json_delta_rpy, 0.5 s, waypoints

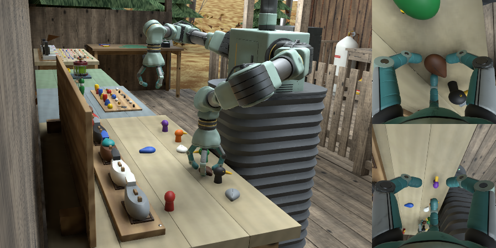R 340 -374 184, 0 1 -100, -95 32 1, 54, tips 0 -34 135, 30 17 136, -30 18 137. L 327 174 3, 1 0 -100, -100 1 -1, 52, tips 0 34 135, 30 -17 136, -30 -17 136. Base. Camera 829 1241 507, -36 -89 -28, -93 36 4

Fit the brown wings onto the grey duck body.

{"right": {"position": {"x": -0.3, "y": 0.0, "z": 0.1}, "thumb": {"thumb_x": 0.0, "thumb_y": -0.2, "thumb_z": 0.1}, "index": {"index_x": -0.1, "index_y": 0.5, "index_z": 0.3}, "middle": {"middle_x": -0.3, "middle_y": 0.1, "middle_z": 0.1}}, "left": {"position": {"x": -0.8, "y": 0.2, "z": -3.8}, "rotation": {"roll": 0.0, "pitch": 0.1, "yaw": 0.0}, "grip": 0.30, "thumb": {"thumb_x": 0.0, "thumb_y": -5.9, "thumb_z": -2.7}, "index": {"index_x": -3.7, "index_y": 2.5, "index_z": -3.4}, "middle": {"middle_x": 4.6, "middle_y": 2.0, "middle_z": -3.5}}}
